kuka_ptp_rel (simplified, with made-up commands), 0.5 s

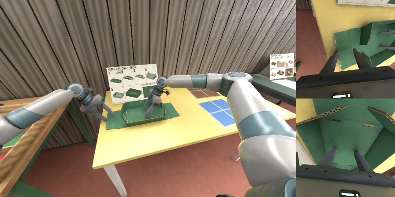R joints 95 44 -104 94 -68 58 -45, 650 -167 19, 3 46 -89, -100 6 0, 70. L joints 77 33 -73 88 97 -77 48, 665 82 32, -2 -48 -88, -5 -88 48, 59. Torso joints 554. Base. Head -17 35. Camera 137 -26 516, 78 -24 -58, -30 -95 0

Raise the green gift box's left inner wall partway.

R: GRIP(69.9)
L: PTP_REL {A1 -0.09, A2 0.46, A3 0.13, A4 0.08, A5 0.14, A6 -0.13, A7 -0.38}
L: GRIP(59.0)
